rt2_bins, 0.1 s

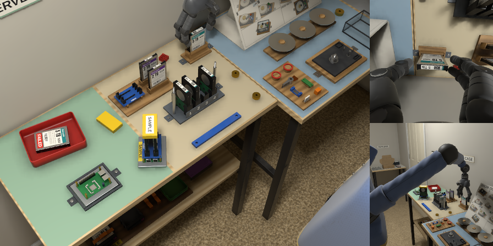R 864 -8 101, 0 0 -100, -8 100 0, 87, tips 0 -55 177, 15 54 178, -15 54 178. Camera -95 732 1170, 50 -36 -79, -58 -81 0

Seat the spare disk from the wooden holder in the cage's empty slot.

0 128 128 128 128 128 128 109 128 128 128 128 128 128 128 128 128
